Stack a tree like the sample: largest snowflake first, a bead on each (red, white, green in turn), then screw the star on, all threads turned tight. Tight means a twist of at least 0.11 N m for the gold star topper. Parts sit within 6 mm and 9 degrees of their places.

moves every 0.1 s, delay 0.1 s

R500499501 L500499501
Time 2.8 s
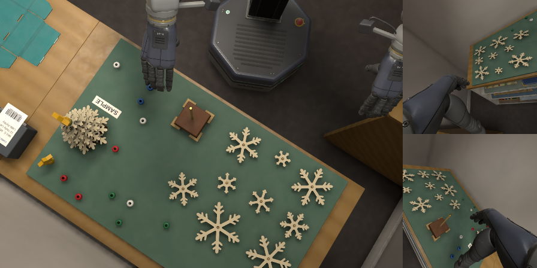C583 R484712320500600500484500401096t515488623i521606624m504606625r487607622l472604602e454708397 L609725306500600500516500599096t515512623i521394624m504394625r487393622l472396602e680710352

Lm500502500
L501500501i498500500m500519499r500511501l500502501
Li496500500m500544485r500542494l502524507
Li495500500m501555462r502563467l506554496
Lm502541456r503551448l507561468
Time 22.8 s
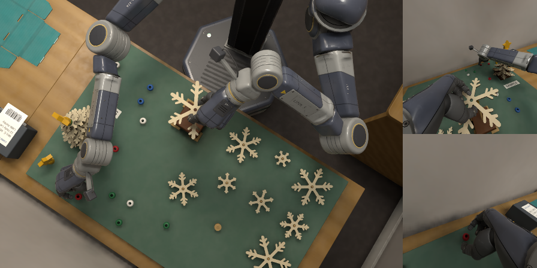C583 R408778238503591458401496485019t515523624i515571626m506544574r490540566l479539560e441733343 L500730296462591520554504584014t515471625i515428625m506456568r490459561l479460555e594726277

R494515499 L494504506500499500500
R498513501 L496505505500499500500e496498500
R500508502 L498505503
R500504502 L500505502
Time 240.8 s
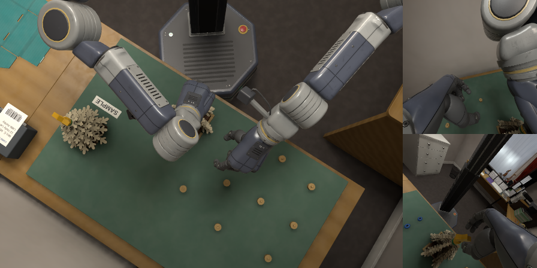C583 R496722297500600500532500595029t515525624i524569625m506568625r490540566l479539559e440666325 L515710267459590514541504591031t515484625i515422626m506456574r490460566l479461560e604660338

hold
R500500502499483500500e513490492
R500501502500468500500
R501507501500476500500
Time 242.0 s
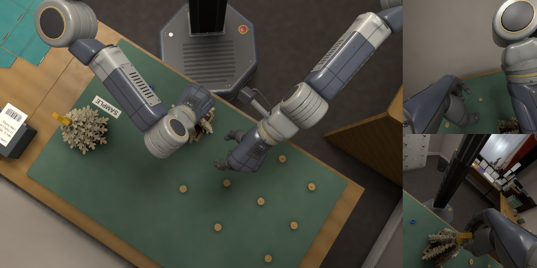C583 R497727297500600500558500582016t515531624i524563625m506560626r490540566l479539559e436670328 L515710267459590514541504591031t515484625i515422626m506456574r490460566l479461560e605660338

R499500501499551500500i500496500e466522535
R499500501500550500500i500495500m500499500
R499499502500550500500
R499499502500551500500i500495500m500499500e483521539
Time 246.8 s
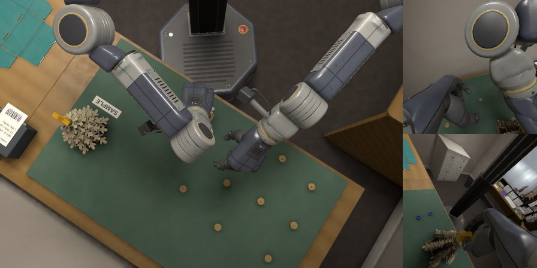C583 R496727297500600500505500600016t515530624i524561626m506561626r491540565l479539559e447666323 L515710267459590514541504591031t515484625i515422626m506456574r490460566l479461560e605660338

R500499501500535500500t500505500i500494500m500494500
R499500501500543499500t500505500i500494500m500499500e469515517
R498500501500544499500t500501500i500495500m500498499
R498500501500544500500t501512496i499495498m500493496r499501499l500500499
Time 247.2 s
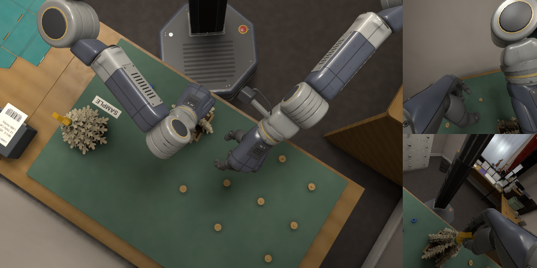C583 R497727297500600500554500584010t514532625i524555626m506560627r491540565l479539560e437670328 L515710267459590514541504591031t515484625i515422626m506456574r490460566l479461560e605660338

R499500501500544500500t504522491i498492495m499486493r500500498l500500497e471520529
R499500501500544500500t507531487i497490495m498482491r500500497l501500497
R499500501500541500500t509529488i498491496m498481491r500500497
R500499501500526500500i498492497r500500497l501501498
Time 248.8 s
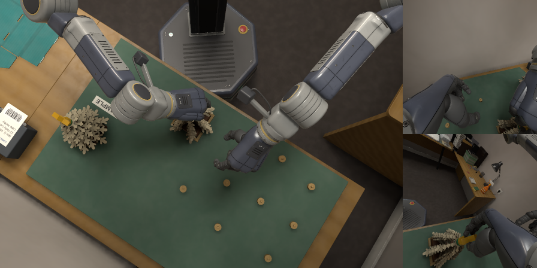C583 R496727297500600500598500519011t503530624i522548622m502564627r491540558l478541553e422683347 L515710267459590514541504591031t515484625i515422626m506456574r490460566l479461560e604660338

Rt506490500i501517502m500511498r500500502l501499502
Rt508491501i501520503m501513498r499501505l501499504
R500499502t508494501i500517502m504512498
Rt506499501m504503500r500500503l500500503
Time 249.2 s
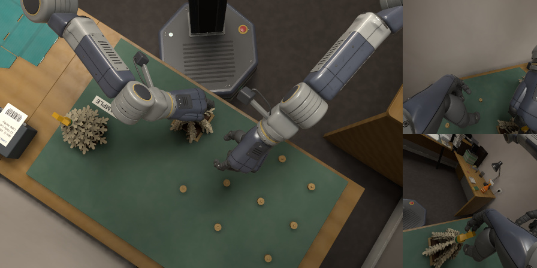C583 R496727297500600500598500519035t510521624i524566625m502576625r490540562l479539556e422683347 L515710267459590514541504591031t515484625i515422626m506456574r490460566l479461560e604660338

Ri500504500m504495500r500500502l500500502
Rr500500502l500500502
Rm501495500r500500502
hold
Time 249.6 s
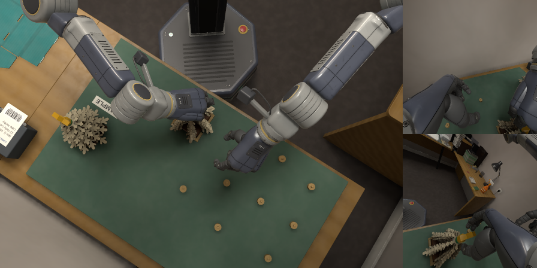C583 R496727297500600500598500519037t514521625i523572625m506574625r490540565l479539559e422683347 L515710267459590514541504591031t515484625i515422626m506456574r490460566l479461560e604660338

R500498501r500500501
R500492501e498494496
R500484502e497492494
R500475502e496490493
R498470502500501500500e495489493
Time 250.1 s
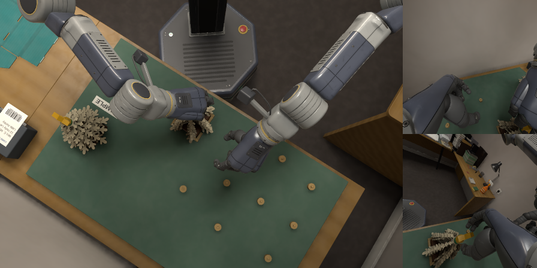C583 R496724297500600500598500519036t514521625i523572625m506572625r490540566l479539559e421681346 L515710267459590514541504591031t515484625i515422626m506456574r490460566l479461560e604660338

R491474506500503500500
R482483512500507500500t501496499i500504500m500504500
R469493519500511500500t501488499i500512500m500512500
R458501525500515500500t501489500
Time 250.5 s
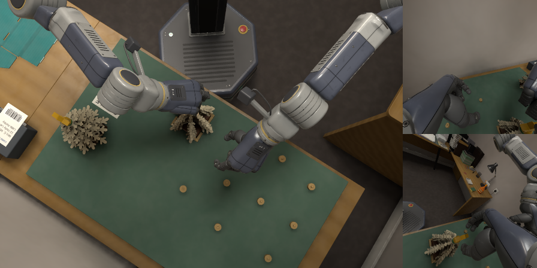C583 R492713299500600500599500513038t514520624i524573625m507573625r490540566l479539559e416679348 L515710267459590514541504591031t515484625i515422626m506456574r490460566l479461560e604660338

R453505528500517500500e478514556
R453505528500517500500
R455504526501516501500
R458504524501515501500
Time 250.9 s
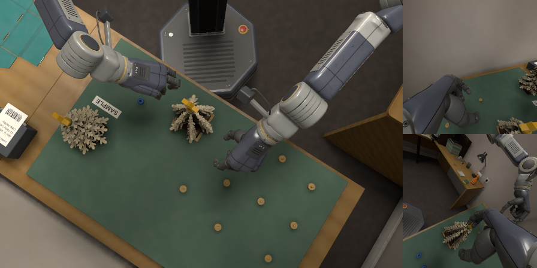C583 R472714311501600499599499489060t515509624i524584625m507584625r490540566l479539559e407685373 L515710267459590514541504591031t515484625i515422626m506456574r490460566l479461560e604660338

R463504522500514500500
R468503519500512500500e502503540
R475503515501509501500
R481502512501506501500
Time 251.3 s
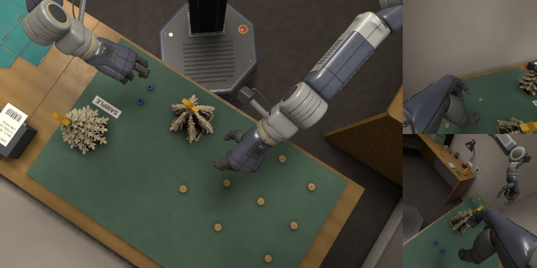C583 R456716320501600499595499468060t515509624i524584625m507584625r490540566l479539559e408689395 L515710267459590514541504591031t515484625i515422626m506456574r490460566l479461560e604661338

R487501508500504500500
R492500506500503500500
R497500504
hold
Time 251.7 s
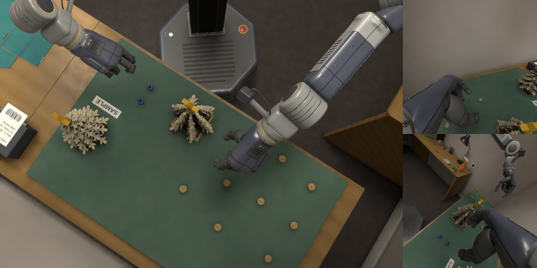C583 R449717324500600499592499461060t515509624i524584625m507584625r490540566l479539559e409689403 L515710267459590514541504591031t515484625i515422626m506456574r490460566l479461560e604661338

hold
hold
hold
hold
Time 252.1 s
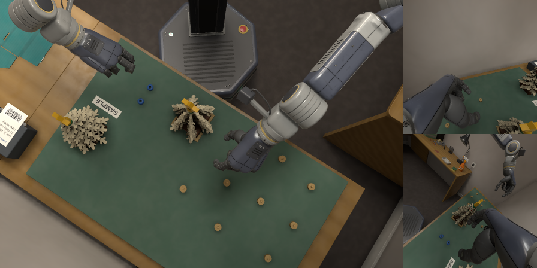C583 R449717324500600499592500461060t515509624i524584625m507584625r490540566l479539559e409689403 L515710267459590514541504591031t515484625i515422626m506456574r490460566l479461560e604660338

R501499501
hold
hold
hold
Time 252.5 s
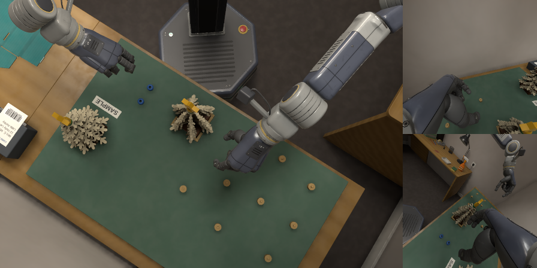C583 R449717324500600500592500461060t515509624i524584625m507584625r490540566l479539559e409689403 L515710267459590514541504591031t515484625i515422626m506456574r490460566l479461560e604660338

done
